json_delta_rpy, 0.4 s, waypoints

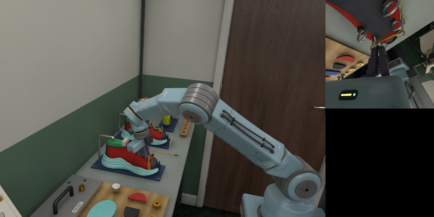R 597 -131 110, -24 -11 -96, -41 -89 20, 4. Camera 367 722 630, 19 -92 -33, -97 -22 7

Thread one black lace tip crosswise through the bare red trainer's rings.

{"arm": {"position": {"x": 5.9, "y": -6.1, "z": -3.5}, "rotation": {"roll": -2.5, "pitch": -5.0, "yaw": 13.0}, "grip": 0.00}}
